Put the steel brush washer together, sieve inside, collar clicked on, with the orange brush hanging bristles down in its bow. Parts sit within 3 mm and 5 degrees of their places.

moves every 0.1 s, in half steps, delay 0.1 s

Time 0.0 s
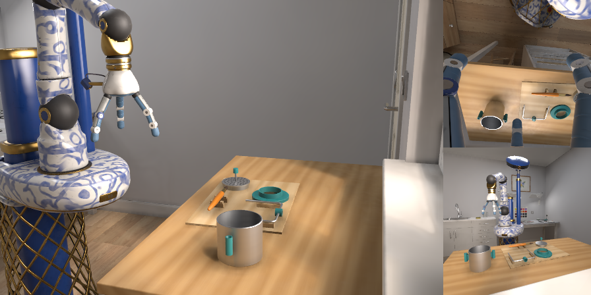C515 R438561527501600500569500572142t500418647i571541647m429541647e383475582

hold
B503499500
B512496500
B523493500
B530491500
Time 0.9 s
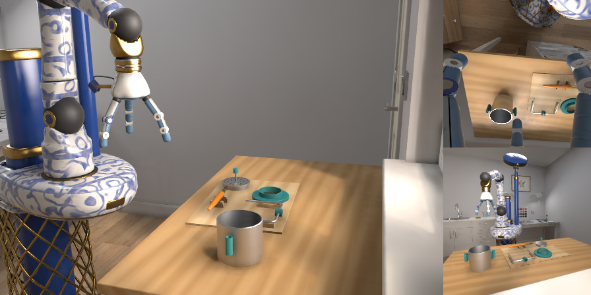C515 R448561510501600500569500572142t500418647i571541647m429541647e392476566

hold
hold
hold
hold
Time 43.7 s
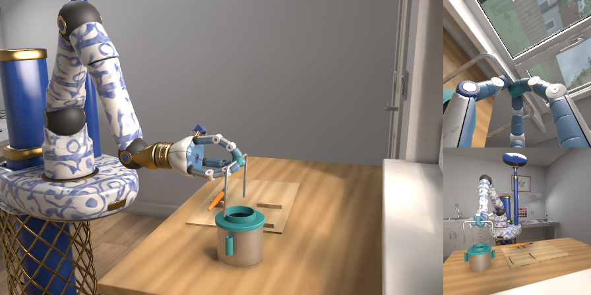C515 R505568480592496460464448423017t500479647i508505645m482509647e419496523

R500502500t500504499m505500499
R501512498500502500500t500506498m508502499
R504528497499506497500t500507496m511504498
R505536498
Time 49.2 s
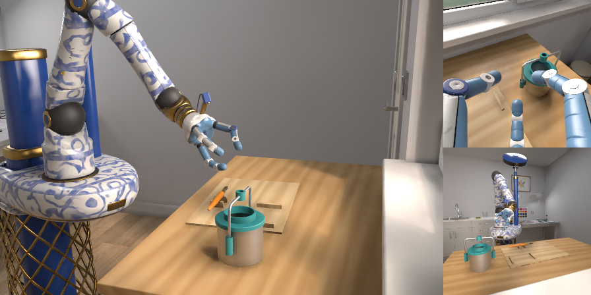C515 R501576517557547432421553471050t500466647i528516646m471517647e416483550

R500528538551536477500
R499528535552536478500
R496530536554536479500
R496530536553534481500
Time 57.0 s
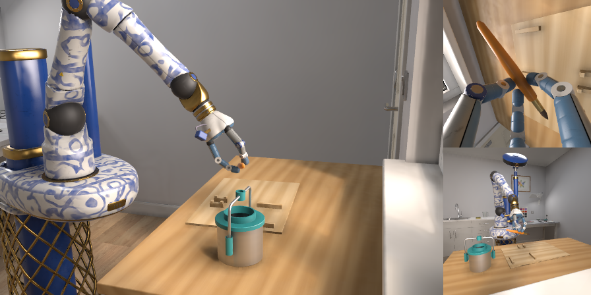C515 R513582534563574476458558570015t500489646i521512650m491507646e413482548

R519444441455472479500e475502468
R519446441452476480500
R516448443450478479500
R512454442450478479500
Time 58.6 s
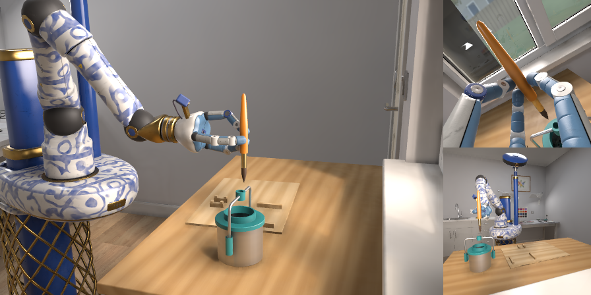C515 R507557483591502459479588457015t500489646i521512650m491507646e399493519

hold
hold
R501508498502502501500
R500512496505502503500
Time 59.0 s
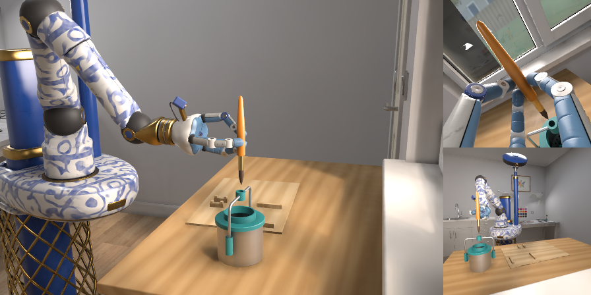C515 R507557483591502459479588457015t500489646i521512650m491507646e399493519

R500508496
hold
R500500500
hold
hold
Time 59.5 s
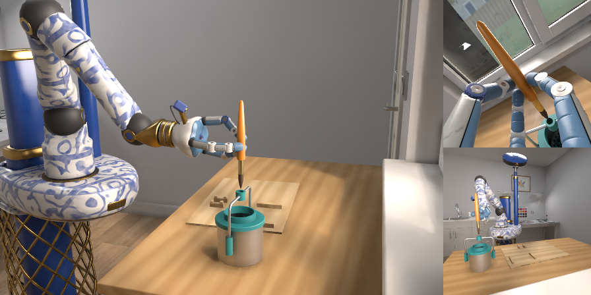C515 R507559482591504459477588459015t500489646i521512650m491507646e399494518

R500502500
R500504500
R500512500
R499518502498500499500
R500520504495498502500
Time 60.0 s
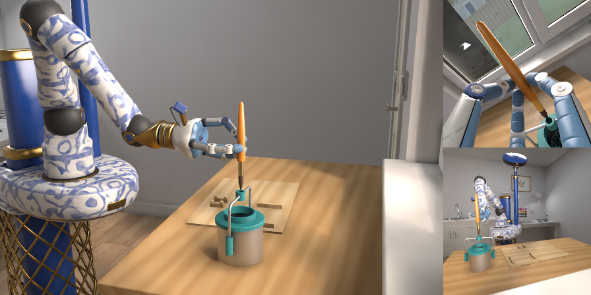C515 R507561482591504458477588459015t500489646i521512650m491507646e400496516

R502520505491498505500
R502520505488500506500
R502520505487500505500
R501516503488500506500
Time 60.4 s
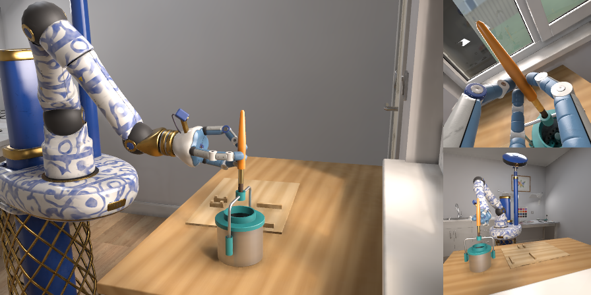C515 R507566483591504459475584452015t500489646i521512650m491507646e403498514

R500514500491500505500
R500512500495500502500
R498512499
R498512499
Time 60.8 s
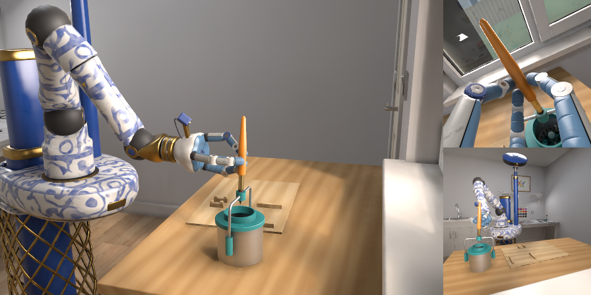C515 R507569483591503459473581447015t500489646i520512650m490507646e404500512

R498512499503500499500
R496516498509500495500e503514488
R495520497513500491500e502522481
R495520497514500489500
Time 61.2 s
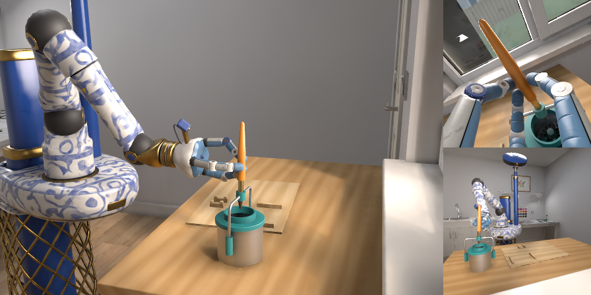C515 R507572483591503459475584451015t500489646i520512650m490507646e405503509

R495518497513500491500
R496516498507500494500
R500514500
R500508500
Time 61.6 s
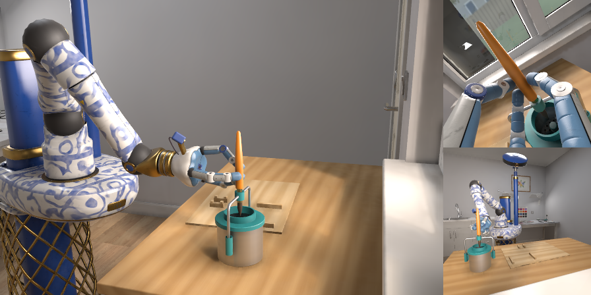C515 R506576482591501459480588457015t500489646i521512650m491507646e405508505

R500502500
hold
hold
Rt500493499i507504500m495503499
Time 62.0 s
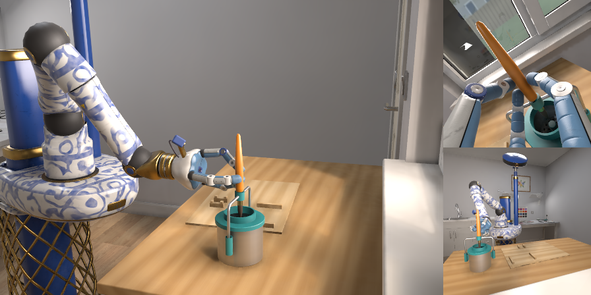C515 R506577482591501459480588457015t500489646i521512650m491507646e405508505

Rt500494499i506503500
Rt500494498i505503499
Rt500493499i505503499m494503500
Rt500490501i504503499m493503501
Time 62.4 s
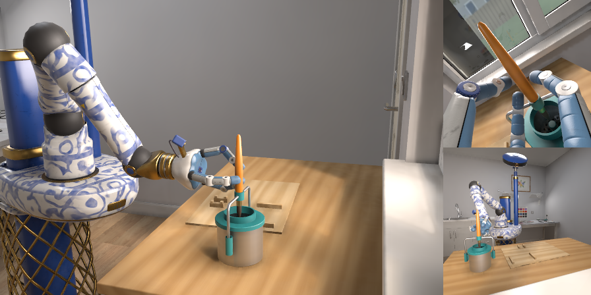C515 R506577482591501459480588457028t500482644i526515649m486510645e405508505

Rt500487502i504503498m495502501
Rt500490502i504503498
Ri504503498m499500501
Ri505502499
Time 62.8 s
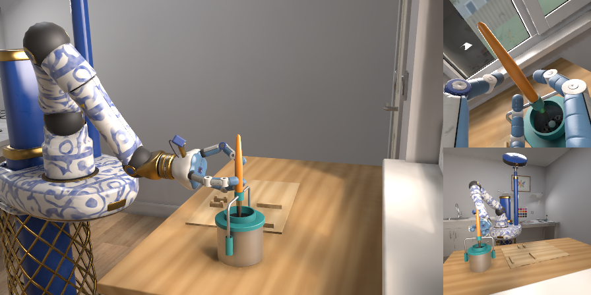C515 R506577482591501459480588457043t500469646i531518647m481512646e405508505

hold
hold
hold
R480500508
R458500518
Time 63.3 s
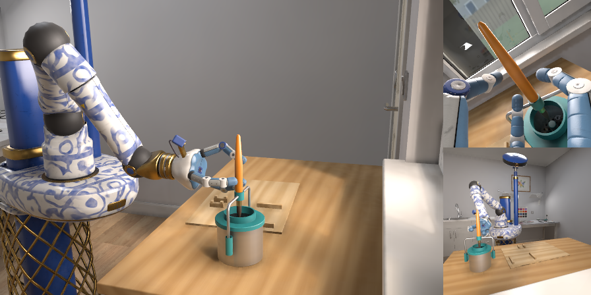C515 R506577483591501459480588457046t500469646i534519647m480512647e404508505

R439498526
R432498532
R440498529
R455500521
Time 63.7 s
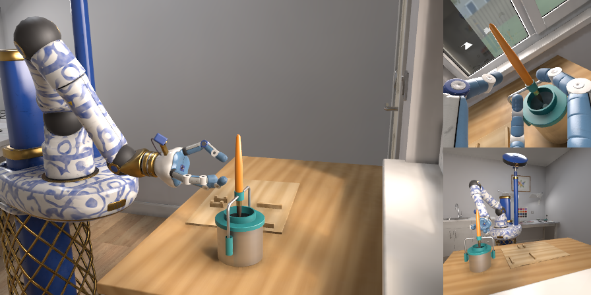C515 R492577489591501459480588457046t500468646i534519647m480512647e397504507

R475500510
hold
hold
hold
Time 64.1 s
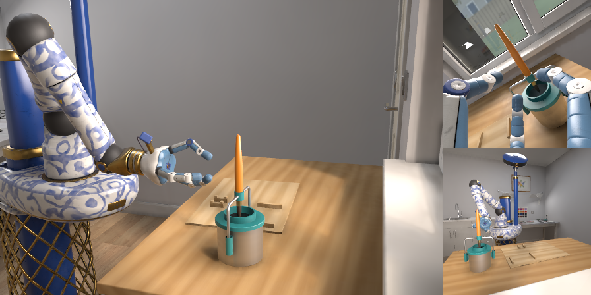C515 R488577491591501459480588457046t500468646i534519647m480512647e396503507

hold
hold
hold
hold
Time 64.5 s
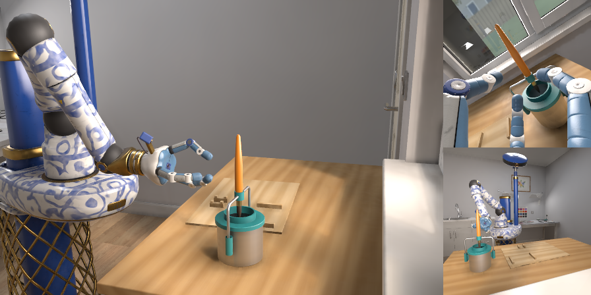C515 R488577491591501459480588457046t500468646i534519647m480512647e396503507

hold
hold
hold
hold
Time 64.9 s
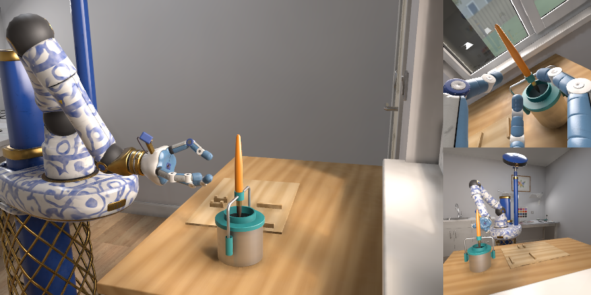C515 R488577491591501459480588457046t500468646i534519647m480512647e396503507

done
